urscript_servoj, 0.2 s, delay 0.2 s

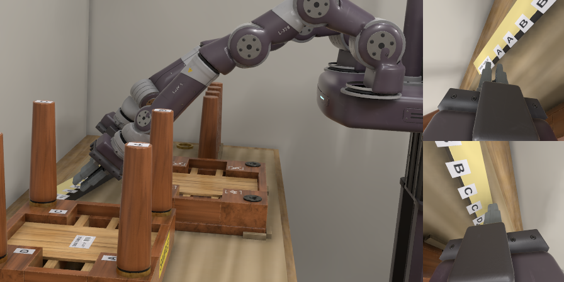R joints -18 85 19 20 -38 29 -30, 711 -47 914, 57 -13 -81, 79 -18 58, 0. L joints 1 62 52 26 -38 -8 -35, 696 181 916, 72 -7 -69, -68 -30 -67, 13. Torso joints 855. Base. Camera 337 1724 1391, 4 -97 -22, -100 -6 6
servoj([-0.3144, 1.4825, 0.3328, 0.3516, -0.6567, 0.5086, -0.5269]) # right
rq_move(255) # right
servoj([0.0160, 1.0813, 0.9010, 0.4583, -0.6666, -0.1317, -0.6107]) # left
rq_move(220) # left
set_torso([0.855])
set_base([0.000, 0.000, 0.0000])

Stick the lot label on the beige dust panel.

servoj([-0.3138, 1.4864, 0.3318, 0.3496, -0.6578, 0.5071, -0.5257]) # right
rq_move(254) # right
servoj([0.1448, 1.1732, 0.9046, 0.3786, -0.9168, -0.3732, -0.8709]) # left
